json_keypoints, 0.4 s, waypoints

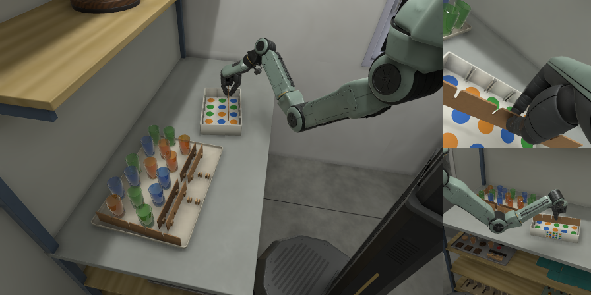R 727 -136 131, 8 4 -100, 83 56 9, 0, tips 20 47 148, 22 64 150, 8 54 76, -13 51 68. Base. Camera -2 673 817, 50 -52 -69, -72 -70 1
{"arm": {"points": [717.7, -140.4, 250.9, 719.1, -141.1, 130.5, 735.7, -130.0, 132.3], "thumb": [19.6, 47.4, 147.9], "index": [22.2, 64.2, 149.8], "middle": [8.2, 53.9, 76.0], "ring": [-13.5, 51.1, 67.8]}, "base": [0.0, 0.0, 0.000]}

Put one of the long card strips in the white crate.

{"arm": {"points": [717.2, -138.1, 223.3, 718.7, -139.0, 102.9, 735.5, -128.2, 104.7], "thumb": [21.6, 56.4, 144.9], "index": [23.4, 56.2, 146.8], "middle": [8.2, 53.9, 75.8], "ring": [-13.5, 52.1, 66.8]}}
